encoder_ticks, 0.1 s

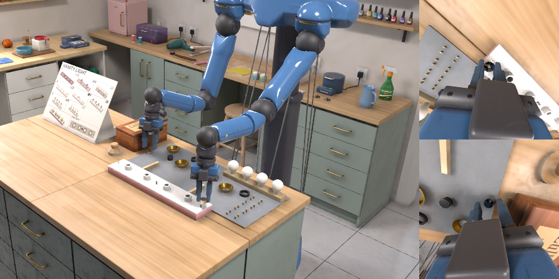R joints 6 13 100 5 -105 -27, 539 -247 44, 16 7 -98, 38 -93 0, 37. L joints -1 47 48 -6 -88 32, 722 231 70, 14 10 -99, 53 -85 -1, 23. Torso joints 732. Base. Camera 1858 1199 999, -69 -58 -43, -66 75 4
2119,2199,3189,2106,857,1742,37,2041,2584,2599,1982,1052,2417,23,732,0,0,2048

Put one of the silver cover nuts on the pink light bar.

2119,2198,3190,2106,857,1743,37,2038,2592,2579,1988,1069,2399,0,732,0,0,2048
